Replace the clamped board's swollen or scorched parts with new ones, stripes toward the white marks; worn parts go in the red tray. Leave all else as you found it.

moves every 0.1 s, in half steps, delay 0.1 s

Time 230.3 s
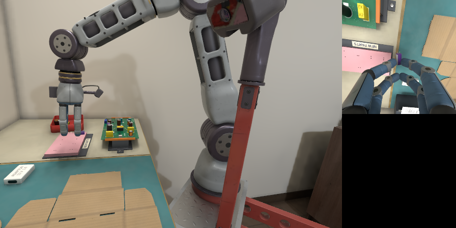C515 R425557384496600497538499408007t518488647i518511647m482507646r482495646e514455390

R530500598499598494500
R530500603500602496500
R530500603501604495500
R530500603501604495500
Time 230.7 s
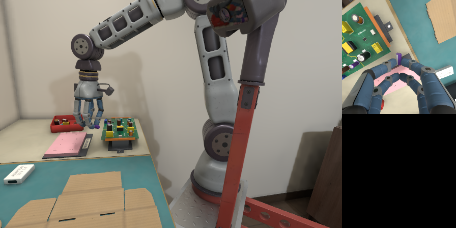C515 R431557405498600497470497405007t518488647i518511647m482507646r482495646e518454395

R530500603501604495500
R531500605502602496500
R530502603504602495500
R530500603504604495500
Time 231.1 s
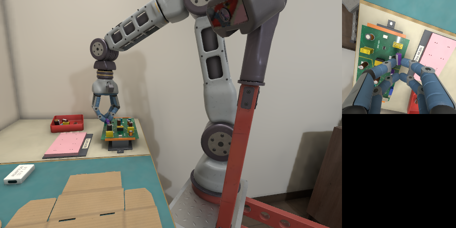C515 R438557427500600498413499451007t518488647i518511647m482507646r482495646e519454400

R530500603504604495500
R531500605504604495500
R530500603505602497500
R529500601505600497500
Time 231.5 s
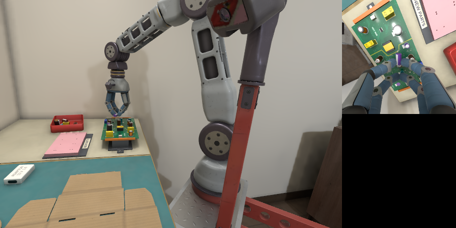C515 R444557449502600500403502525007t518488647i518511647m482507646r482495646e518455407

R529500592505594497500
R525500583505584497500
R520500569506570499500
R516504555504556500500
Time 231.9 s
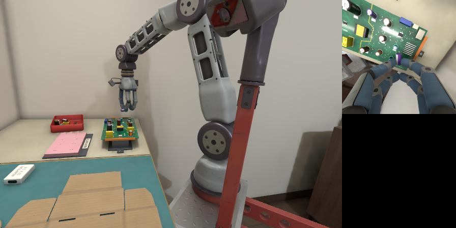C515 R450557469504600500441502581007t518488647i518511647m482507646r482495646e517457415

R512518540503540498500
R508532525502526499500
R503538512502514499500
R500530504
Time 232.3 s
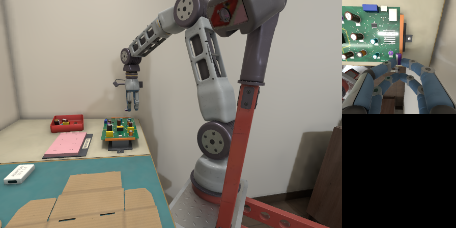C515 R453560479505600501470501595007t518488647i518511647m482507646r482495646e515459420

R500518500
hold
hold
hold
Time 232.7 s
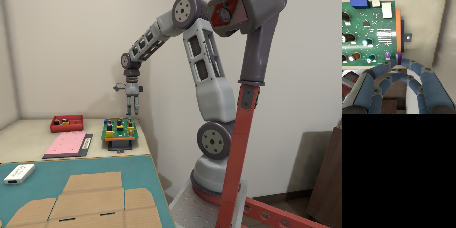C515 R453565479505600501472500596007t518488647i518511647m482507646r482495646e513460421

hold
R501510502499496503500
R504520502499494503500
R504520502
R501514502
R500508500
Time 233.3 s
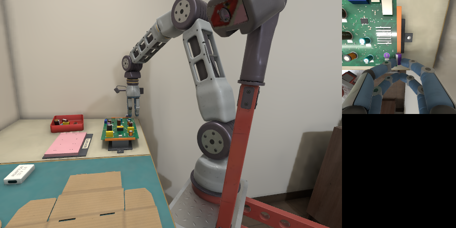C515 R454568480504600501470500595007t518488647i518511647m482507646r482495646e513460422

hold
hold
hold
R500502500499500503500t500503499i500494498m500496499r500504499
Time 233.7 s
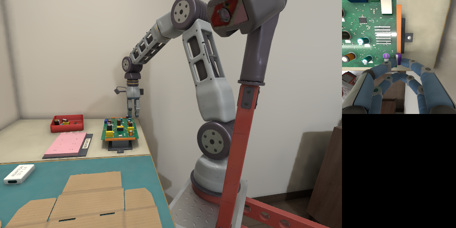C515 R454568480504600501470500595007t518488647i518511647m482507646r482495646e513460422

R500502500499500505500t500500499i500499500m500499500r500501500
R500502500497500506500t500499500i500501500m500501500r500499500
R500502500497500506500
R502502499497500506500t500499500i500501499m500501499r500499499
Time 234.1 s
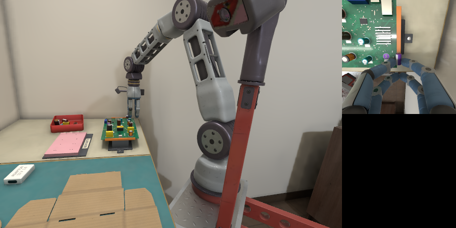C515 R454569480500600500470500595010t518487647i518513648m482508647r482493647e514460422

R503502501498500508500t500499500i500501500m500501500r500499500
R503504501496500516500t500495500i500505500m500505500r500495500
R504506500491500528500t500493500i500507500m500509501r500489501
R504508500485500546500t500495499i500505499m500509500r500490500
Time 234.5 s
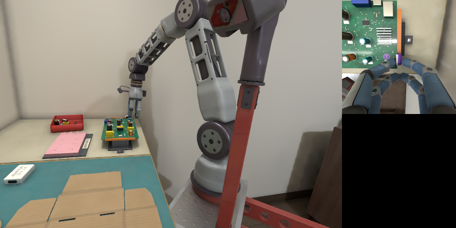C515 R454569479490599497470500595015t518484647i518515647m482510646r482491646e516459422

R505510501482502560500t500499499r500492500
R505514501481502567500
R505516501481502567500t500501500
R501516502479502568500
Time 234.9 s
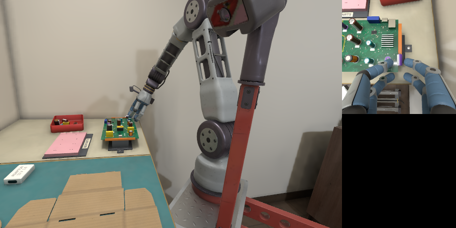C515 R454572479451586485470500595022t518481646i518519646m482518646r482482646e524458425

R498516501479502570500
R497516502481502567500
R498514504484504560500
R498510501489502544500
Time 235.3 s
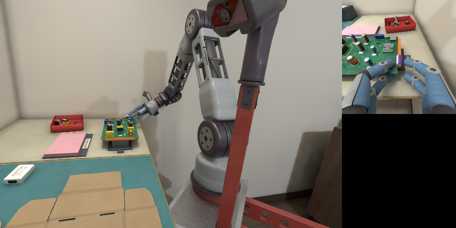C515 R453574479417550475471500596022t518481646i518519646m482518646r482481646e526464440

R500504500
hold
hold
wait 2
R499502498
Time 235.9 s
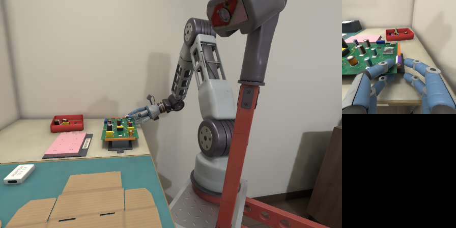C515 R453575479411537474472500596022t518481646i518519646m482518646r482481646e525470449

R498502497500502500500t500501500i500499500m500499500r500501500
Rt500505500i500496500m500496500r500505500
hold
Rt500505500i500496500m500496500r500505500
